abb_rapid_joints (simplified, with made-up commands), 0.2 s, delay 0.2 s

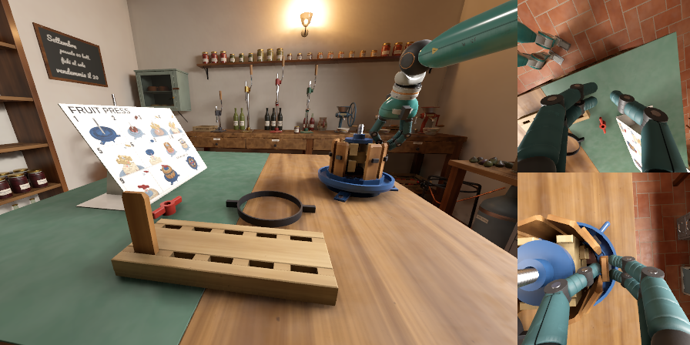R joints 80 83 -79 55 -88 63 -63, 550 -663 153, 31 -26 -91, -58 -81 3, 10, tips 0 -12 145, 12 15 147, -12 14 147. L joints 117 56 -97 77 -66 91 71, 528 210 263, -1 6 -100, 86 51 2, 18, tips 0 18 146, 12 -17 147, -12 -17 146. Torso joints 482. Base. Head -27 17. Camera 192 -42 243, 85 -43 -30, -45 -89 0
T_ROB_R: MoveAbsJ [79.9,83.2,-79.3,54.6,-88.0,63.5,-62.9], v10, fine, tool0;
T_ROB_R: g_MoveTo 9.5;
T_ROB_R: Set_thumb [0.0,-12.1,145.0];
T_ROB_R: Set_index [11.5,14.7,147.0];
T_ROB_R: Set_middle [-11.5,14.3,146.7];
T_ROB_L: MoveAbsJ [117.3,56.4,-96.7,76.9,-65.7,90.6,71.5], v10, fine, tool0;
T_ROB_L: g_MoveTo 17.7;
T_ROB_L: Set_thumb [0.0,17.9,145.5];
T_ROB_L: Set_index [11.5,-17.0,146.7];
T_ROB_L: Set_middle [-11.5,-16.7,146.3];
Set_torso [482.3];
Set_base [0.0,0.0,0.0];
Set_head [-26.5,17.2];

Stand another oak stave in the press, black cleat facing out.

T_ROB_R: MoveAbsJ [83.1,85.5,-78.4,58.9,-88.5,67.9,-63.3], v150, fine, tool0;
T_ROB_R: g_MoveTo 20.0;
T_ROB_R: Set_thumb [0.0,-20.5,146.0];
T_ROB_R: Set_index [11.5,17.7,146.1];
T_ROB_R: Set_middle [-11.5,17.3,146.7];
T_ROB_L: MoveAbsJ [117.3,56.5,-96.7,77.1,-65.7,90.6,71.5], v10, fine, tool0;
T_ROB_L: g_MoveTo 17.4;
T_ROB_L: Set_index [11.5,-16.9,146.7];
T_ROB_L: Set_middle [-11.5,-16.9,146.3];
